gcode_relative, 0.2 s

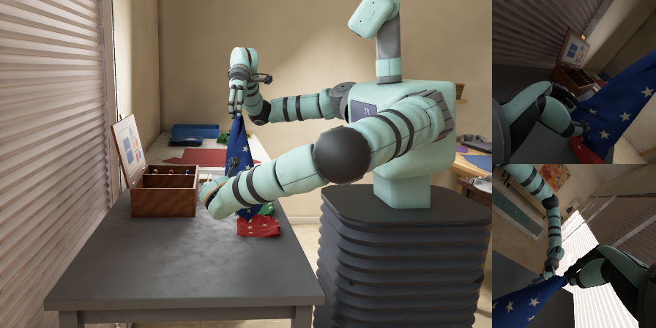R 455 -7 362, 8 29 -95, 25 92 30, 0, tips 12 37 104, 18 42 105, 3 37 105. L 481 52 179, -56 -80 -21, -83 54 15, 41, tips 13 -13 104, 18 -67 105, 3 -66 105. Base. Camera 520 1014 478, -9 -97 -24, -100 8 3

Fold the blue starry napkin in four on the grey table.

T2 G91 G1 X1.2 Y-0.6 Z-0.5 A0.0 B0.0 C0.0 S61.7
T2 M100 (thumb) 0.0 2.9 0.1
T2 M100 (index) 0.0 -4.2 0.1
T2 M100 (middle) 0.0 -4.1 0.0
